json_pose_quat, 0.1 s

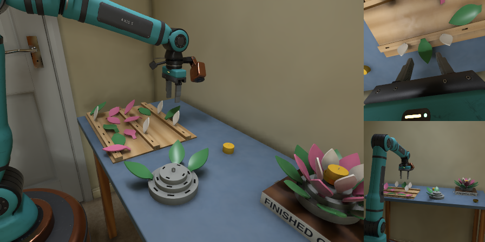R 702 -94 113, -3 0 -100, 8 100 0, 57. Camera 204 -792 406, 56 71 -42, 79 -61 2
{"arm": {"position": [0.702, -0.094, 0.113], "rotation": [0.017, -0.039, -0.999, 0.000], "gripper": 0.057}}

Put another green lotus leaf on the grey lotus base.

{"arm": {"position": [0.702, -0.093, 0.107], "rotation": [0.017, -0.038, -0.999, 0.001]}}
